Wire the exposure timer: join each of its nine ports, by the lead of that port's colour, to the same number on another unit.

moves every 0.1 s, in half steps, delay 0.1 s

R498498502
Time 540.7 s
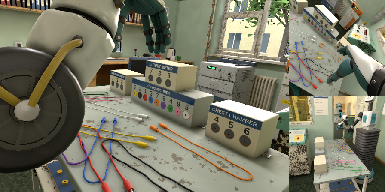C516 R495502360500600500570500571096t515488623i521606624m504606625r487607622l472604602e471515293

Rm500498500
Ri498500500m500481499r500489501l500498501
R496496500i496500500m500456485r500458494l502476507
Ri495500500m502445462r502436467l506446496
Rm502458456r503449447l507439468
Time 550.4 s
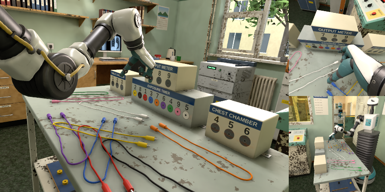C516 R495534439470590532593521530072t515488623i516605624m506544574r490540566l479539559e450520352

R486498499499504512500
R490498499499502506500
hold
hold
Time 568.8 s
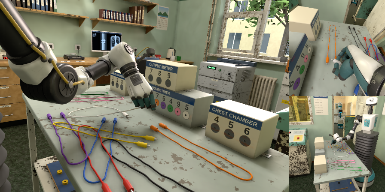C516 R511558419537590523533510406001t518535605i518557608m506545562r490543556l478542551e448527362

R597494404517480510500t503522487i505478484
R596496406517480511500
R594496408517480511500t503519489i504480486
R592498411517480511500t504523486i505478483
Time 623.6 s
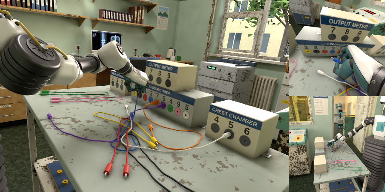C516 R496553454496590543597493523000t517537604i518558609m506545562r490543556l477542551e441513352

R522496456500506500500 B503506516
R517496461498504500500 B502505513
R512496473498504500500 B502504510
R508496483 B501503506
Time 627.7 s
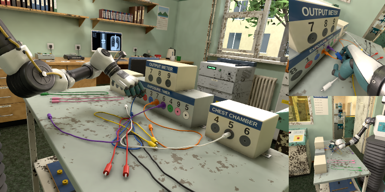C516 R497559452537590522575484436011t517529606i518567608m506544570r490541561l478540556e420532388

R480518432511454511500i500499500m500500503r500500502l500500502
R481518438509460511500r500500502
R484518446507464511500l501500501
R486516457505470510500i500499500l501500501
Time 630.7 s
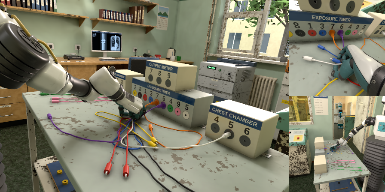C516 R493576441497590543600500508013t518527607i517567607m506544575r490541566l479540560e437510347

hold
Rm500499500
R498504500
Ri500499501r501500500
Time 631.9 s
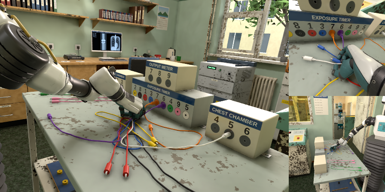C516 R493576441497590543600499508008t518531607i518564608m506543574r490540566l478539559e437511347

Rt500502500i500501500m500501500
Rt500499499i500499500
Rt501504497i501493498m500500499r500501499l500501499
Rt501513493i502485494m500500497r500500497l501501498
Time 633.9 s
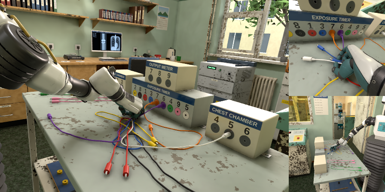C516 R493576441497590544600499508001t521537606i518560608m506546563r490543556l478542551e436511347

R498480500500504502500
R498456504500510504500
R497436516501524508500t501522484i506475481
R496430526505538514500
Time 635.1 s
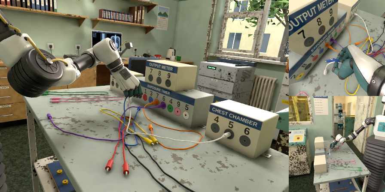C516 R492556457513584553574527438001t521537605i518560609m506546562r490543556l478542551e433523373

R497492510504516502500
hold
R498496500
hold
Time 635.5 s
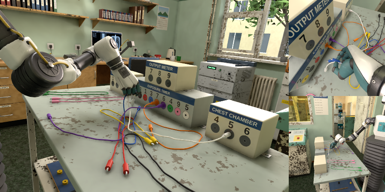C516 R492555458517583553567530432001t520537605i518560609m506546562r490543556l478542551e431525380

hold
hold
hold
R496496500
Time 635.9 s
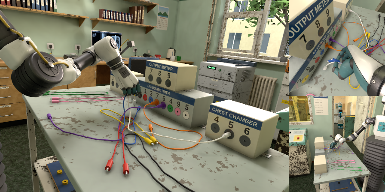C516 R492555458517583553567530432001t520537606i518560609m506546562r490543556l478542551e431525380

hold
hold
hold
hold
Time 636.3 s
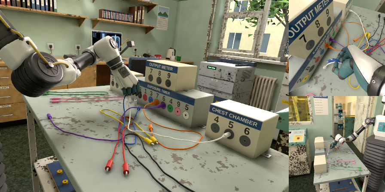C516 R492555458517583553567530432001t520537606i518560609m506546562r490543556l478542551e431525380

B501501505
B504505519
B509510537
B512514552
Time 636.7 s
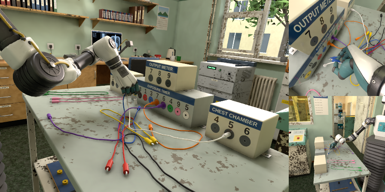C516 R489555464515583554569531435001t520537606i518560609m506546562r490543556l478542551e430525383

B514516557
B513515554
Rt501522484 B510512542
B505506524
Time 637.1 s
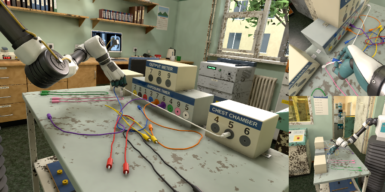C516 R472555493507584554578529445001t518539604i518561610m506547565r490543556l478542551e426525403

Ri506473480
Rt503522485
hold
hold
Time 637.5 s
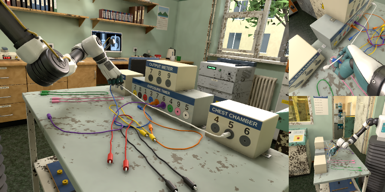C516 R468555498505583556580530448000t518538606i518561609m506546563r490543556l478542551e425525409

hold
R496496502
hold
hold
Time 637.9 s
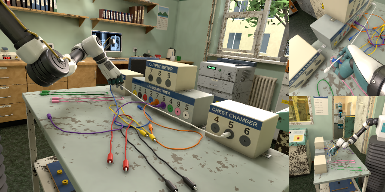C516 R468555498505583555580530448000t518538606i518560609m506546562r490543556l478542551e424525409

hold
hold
R483498513499512506500
R466500525499524514500
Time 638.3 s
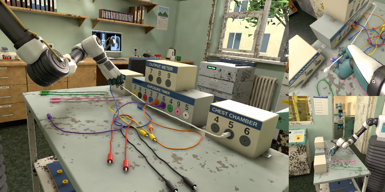C516 R468555498505583555579530447000t518538606i518560609m506546562r490543556l478542551e424525409

R452508544500536520500
R453520554500540522500
R477538556500532518500
R508552549501518510500
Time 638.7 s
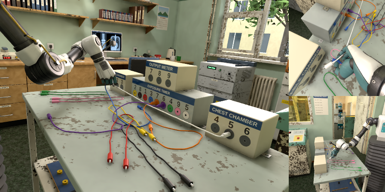C516 R461557505507584554563539433000t518538606i518560609m506546563r490543556l478542551e415528423

R525548536502508504500
R522534524
R511516513
hold
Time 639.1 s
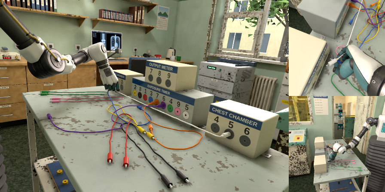C516 R465567512507584554555542428000t518538606i518560609m506546563r490543556l478542551e412526432

hold
hold
hold
hold
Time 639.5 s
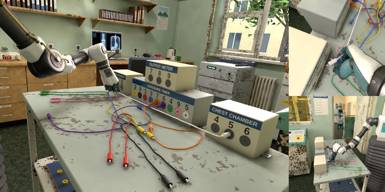C516 R465567512507584554555542428000t518538606i518560609m506546563r490543556l478542551e412526433

hold
hold
hold
hold
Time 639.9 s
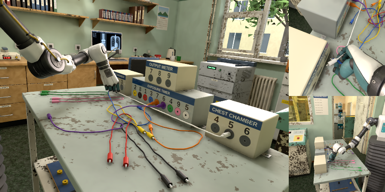C516 R465568512507584554555542428000t518538606i518560609m506546563r490543556l478542551e412526433

hold
hold
hold
hold
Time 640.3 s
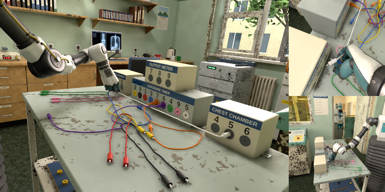C516 R465568512507584554555542428000t518538606i518560609m506546563r490543556l478542551e412526433

hold
hold
hold
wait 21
R492492479500500500500
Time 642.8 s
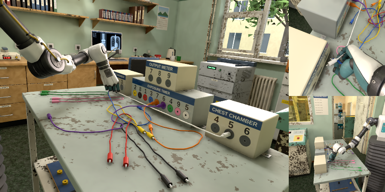C516 R465568512507584554555542428000t518538606i518560609m506546563r490543556l478542551e412526433

R488486453498498500500
R482476424496496498500
R480464408494492496500
R474448399491484491500
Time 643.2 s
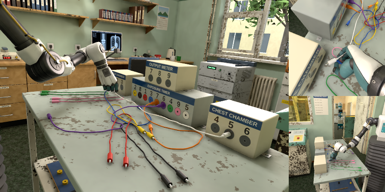C516 R463566505507584553557541428000t518537606i518559609m506545562r490543556l478542551e414528424

R468438399487478487500t503523482
R463450394483472483500
R459472388480468480500
R458490382480466478500
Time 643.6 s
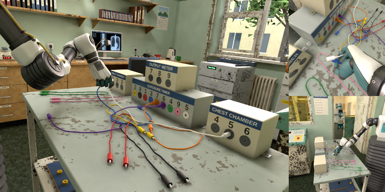C516 R457556485507588548569530434000t518537606i518559609m506545562r490543556l478542551e423527402

R456502384482466476500
R457526390486466477500
R462552402488470479500
R472572429489478483500
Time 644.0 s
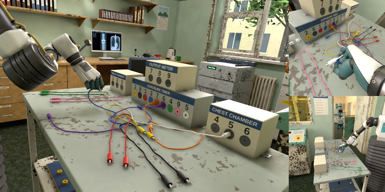C516 R450556464511591540584513448000t518537606i518559609m506545562r490543556l478542551e426520376

R482578456493486487500
R489568483497490494500
R494552496
R498528502500498498500
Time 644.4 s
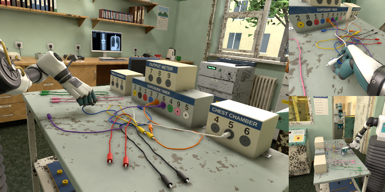C516 R446571450515592536592500461000t518537606i518559609m506545562r490543556l478542551e411525363

hold
hold
hold
hold
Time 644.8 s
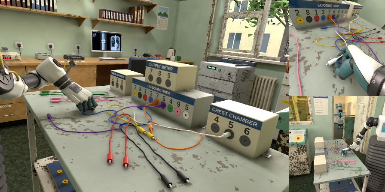C516 R446575450515592536592500462000t518537606i518559609m506545562r490543556l478542551e408527363

hold
R500498504
hold
R500498504
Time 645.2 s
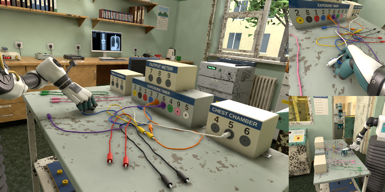C516 R446575450515592536592500462000t518537606i518559609m506545562r490543556l478542551e408527363

hold
hold
hold
hold
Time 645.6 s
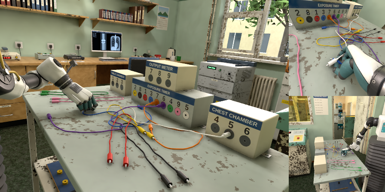C516 R446575451515592536592500462000t518537606i518559609m506545562r490543556l478542551e408527363

hold
hold
Ri506474481
Rt502518489i504479486m500499502r500500501l500500501
Rt500501498i501497496m500498506r500500503l501498503
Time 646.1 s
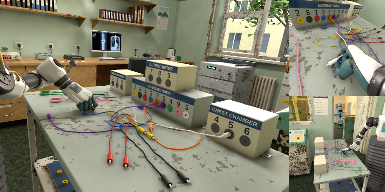C516 R446575451515592536592500462000t518537606i518559609m506545562r490543556l478542551e408527363

Rt497483502i498515500m500499507r500498508l501497505
Rt497479502i497520500m500498508r500498505l500499504
Rt497478501i496522501m500500508r500499503l500499503
Rt499489500i497516500m500501508r500500502
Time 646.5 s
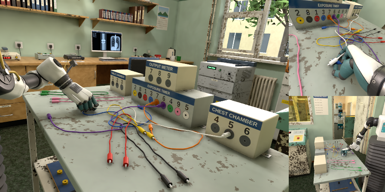C516 R446575451515592536592500462017t516525608i517570609m506543569r490541562l478539556e408527363

Rt500496500i498510499m500502506l501500502
Rr500500502
Ri499501500r500500502l501500502
Ri500498500m500500499l500500502
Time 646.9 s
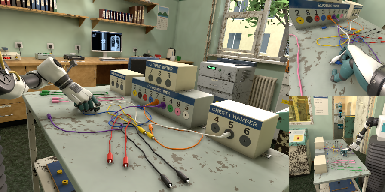C516 R446575451515592536592500462037t515514608i515586608m506544578r490541564l479539558e408527363

Ri500497501
Ri500495501m499499498
Ri500495501m499499498
Ri500495500
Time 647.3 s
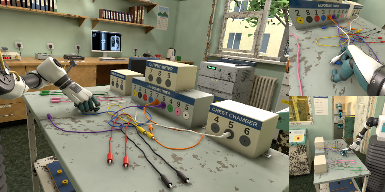C516 R446575451515592536592500462035t515514609i515584609m506544576r490541566l479539560e408527363

Ri500496500m500500498
hold
hold
Ri500499499
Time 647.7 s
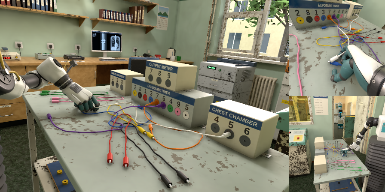C516 R446575451515592536592500462032t515514609i516579609m506543574r490541566l479539560e408527363

Rm501500500
hold
hold
Ri500501500m500500501
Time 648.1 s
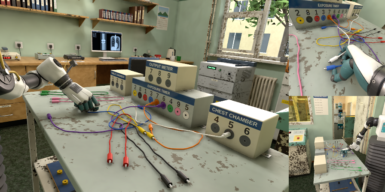C516 R446575451515592536592500462032t515514609i516578608m506543574r490541566l479539560e408527363

hold
hold
Ri500501501
hold
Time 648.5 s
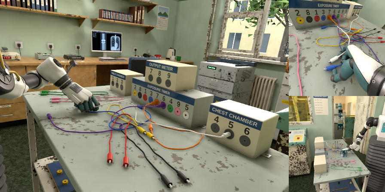C516 R446575451515592536592500462032t515514609i516579608m506543574r490541566l479539560e408527363

hold
hold
hold
hold
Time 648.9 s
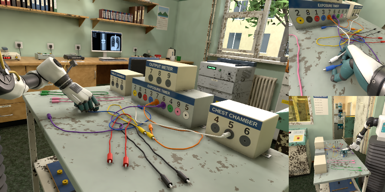C516 R446575451515592536592500462033t515514609i516580609m506543574r490541566l479539560e408527363

hold
hold
hold
hold
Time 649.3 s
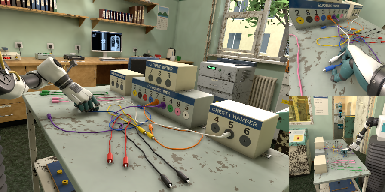C516 R446575451515592536592500462033t515514609i516580609m506543574r490541566l479539560e408527363

hold
R498486502
R498472500
R501462490498506500500
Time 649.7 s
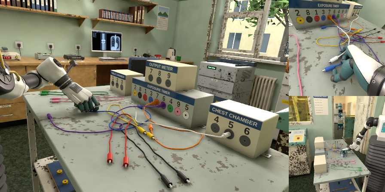C516 R446575451515592536592500462033t515514609i516580609m506543574r490541566l479539560e408526363

R502464476498512502500
R505472462498520502500
R506482450496524502500
R507488444496526502500
